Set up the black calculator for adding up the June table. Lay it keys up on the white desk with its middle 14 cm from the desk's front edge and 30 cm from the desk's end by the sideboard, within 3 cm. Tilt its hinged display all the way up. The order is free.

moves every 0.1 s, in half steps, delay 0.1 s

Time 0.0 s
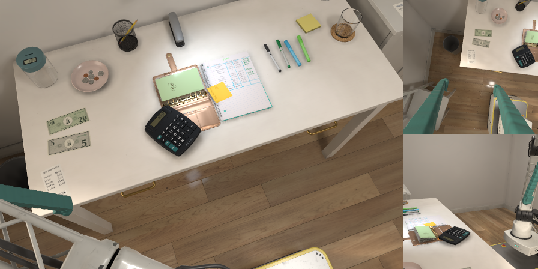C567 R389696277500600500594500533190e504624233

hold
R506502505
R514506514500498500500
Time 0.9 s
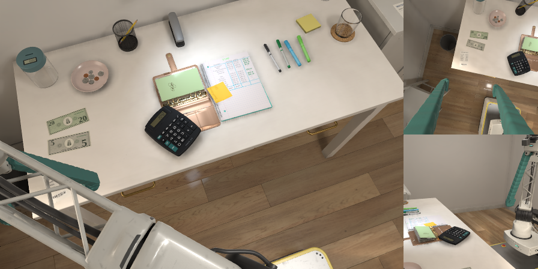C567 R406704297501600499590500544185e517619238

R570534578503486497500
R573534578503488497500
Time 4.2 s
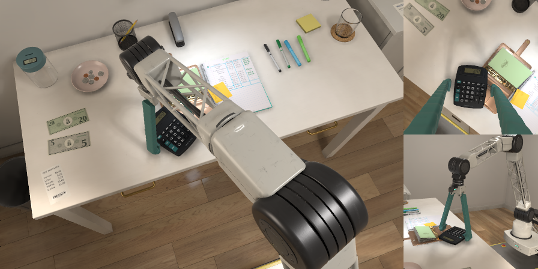C567 R468764369506600502562495578167e537622270

hold
hold
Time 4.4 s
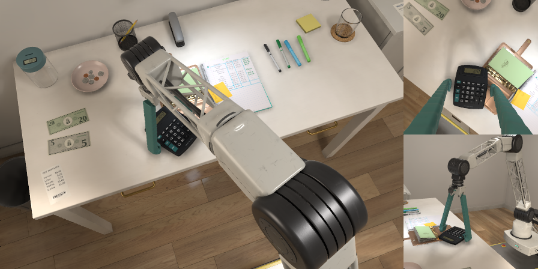C567 R468764369506600502562495578156e537622270

hold
hold
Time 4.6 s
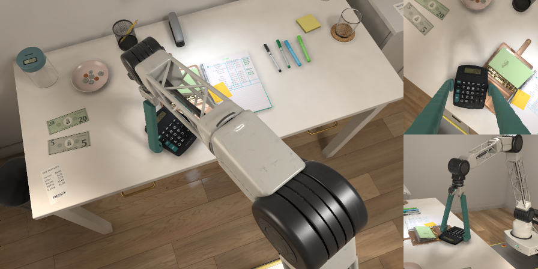C567 R468764369506600502562495578143e537622270

hold
hold
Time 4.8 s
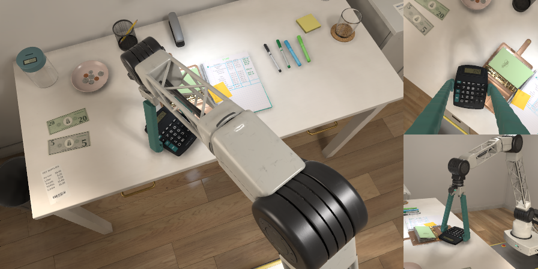C567 R468764369506600502562495578140e537622270

R500486500
R503470500
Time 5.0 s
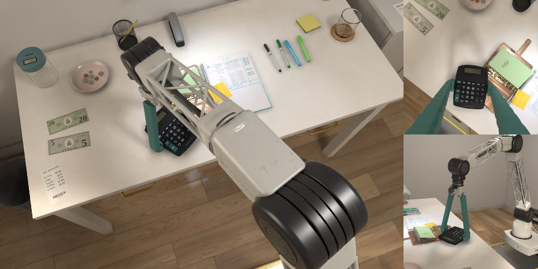C567 R468763369506600502562495578140e537621270

R513446503500502500500
R529432509500504500500
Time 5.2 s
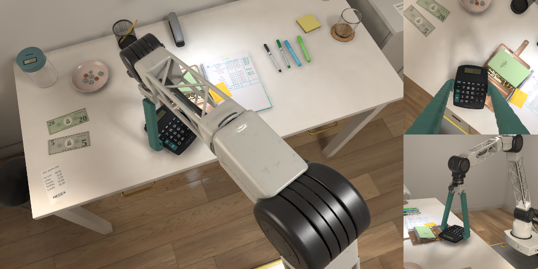C567 R469758369506600502562495578140e539620268

R558442518500506500500
R586466526500508500500
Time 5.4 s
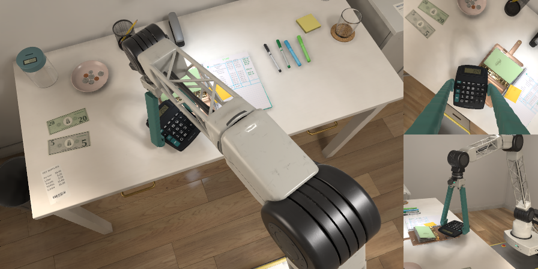C567 R475751371506600502564495577140e542619267

R602486531500512500500
R605498534500512500500
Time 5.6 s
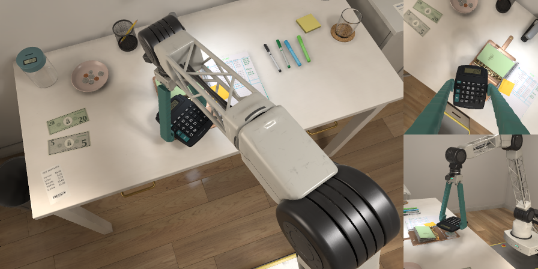C567 R485750374504600501567496574140e548617267

R605502534501512498500
R603500533501512498500
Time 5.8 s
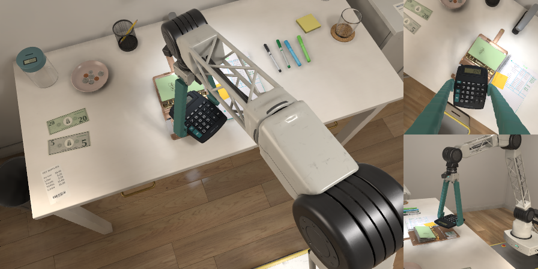C567 R497750378503600501570497571140e554616268

R602500531501510498500
R603502533501510498500
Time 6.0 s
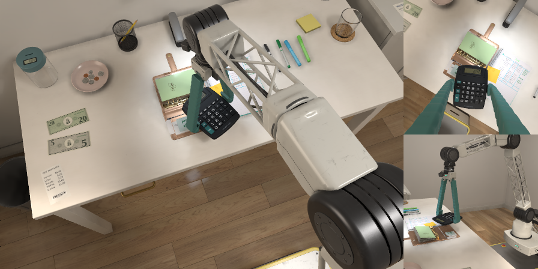C567 R508750382503600501573498568140e559615268

R603502533501512498500
R603500533500512497500
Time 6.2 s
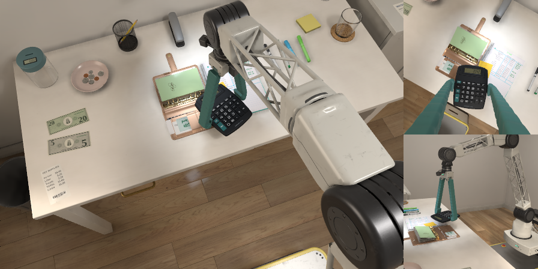C567 R519751385502600501576498565140e564614269

R603500533501510496500
R602500534503510497500
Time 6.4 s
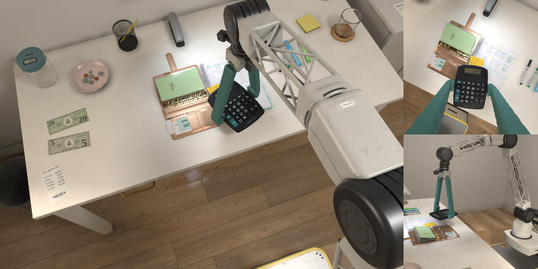C567 R530751389502600500579498562140e568614271

R601500533501512498500
R603500533501512498500
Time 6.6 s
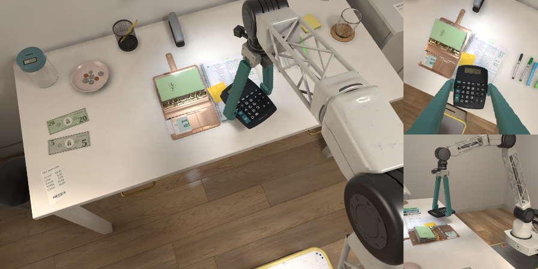C567 R541751393501600500581499558140e572614272

R603502533500512497500
R603500533501512498500
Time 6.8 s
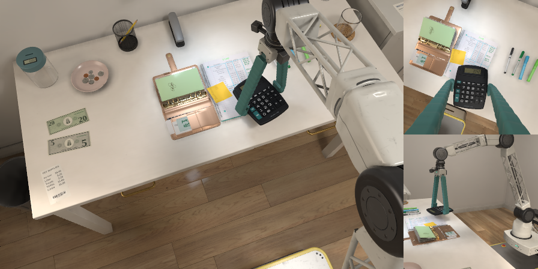C567 R553751396501600500584499555140e577615274

R603502533501510498500
R602500531501510498500
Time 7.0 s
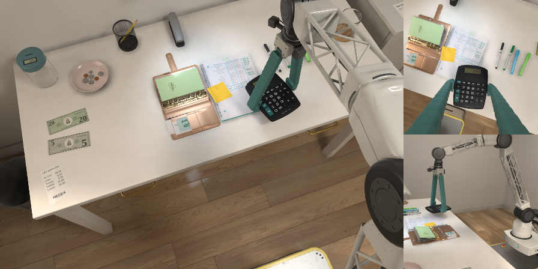C567 R561752399500600500585500552140e579615275

R602502531500512497500
R602502531500512497500
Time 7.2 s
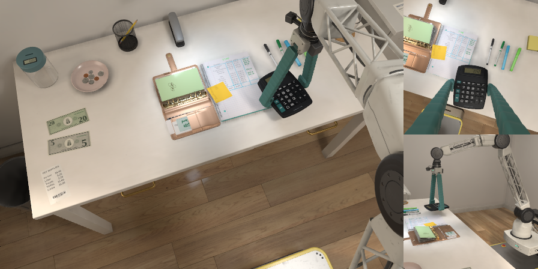C567 R575752403500600500588500547140e585616279

R602502534501512498500
R603500533503510497500
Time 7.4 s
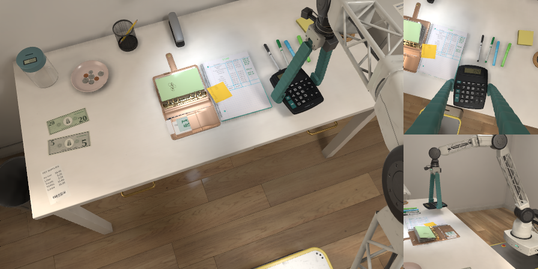C567 R586752407499600499590501543140e590618282

R603502533503510497500
R600506530500512497500
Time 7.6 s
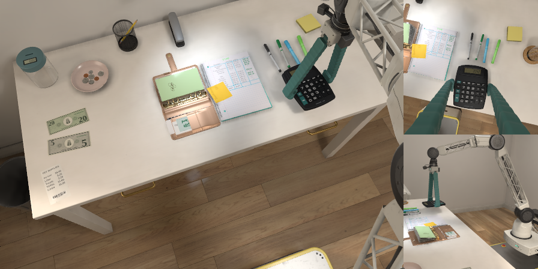C567 R597752410499600500592501540140e595619285

R589524528500510497500
R572542524501508498500
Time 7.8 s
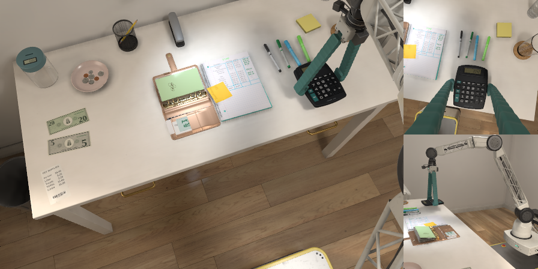C567 R607755414499600499593501536140e599622289

R545550515501506498500
R522546505
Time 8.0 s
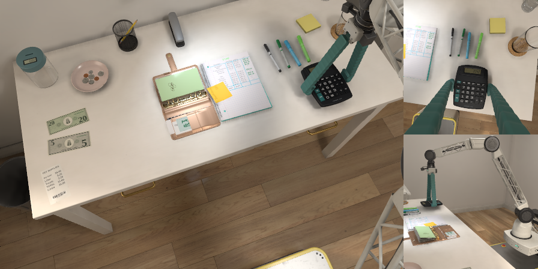C567 R613760415498600499594502534140e602624292

R504532501
R500512500
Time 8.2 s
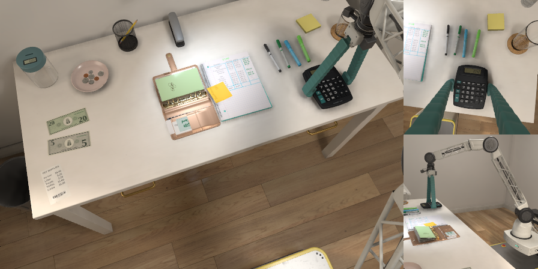C567 R614764416499600500594501534140e602624293

hold
R500500500
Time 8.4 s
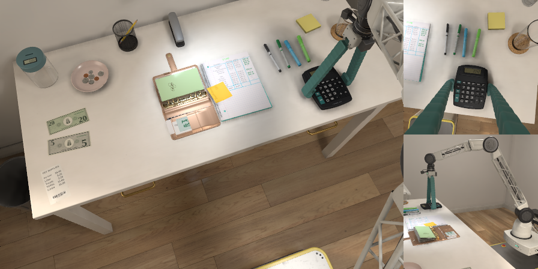C567 R614765416500600500594500534140e602624293

hold
hold
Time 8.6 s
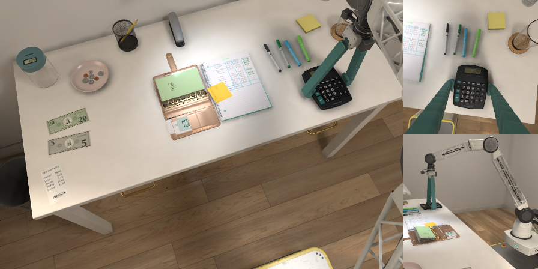C567 R614765416500600500594500534140e602624293

hold
R500500500
R500502500
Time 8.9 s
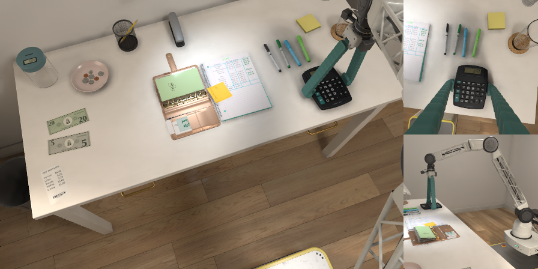C567 R614765416500600500594500534140e602624293

R498504499
R498504499501502498500
